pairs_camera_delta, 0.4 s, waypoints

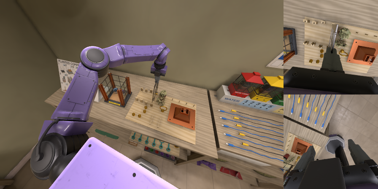R 612 126 277, 0 64 77, 32 72 -61, 94. L 110 -100 677, 2 60 80, 93 28 -24, 3. Base. Head 26 50. Camera 694, 0 -64 -77

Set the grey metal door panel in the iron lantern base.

R: position x=+0 y=+0 z=+0 rotation rx=-0.1 ry=-0.8 rz=-0.5 | L: position x=-20 y=-39 z=-46 rotation rx=+0.1 ry=+17.6 rz=+21.1 grip=-2 | base forward=+0 left=+0 turn_left=+0.1
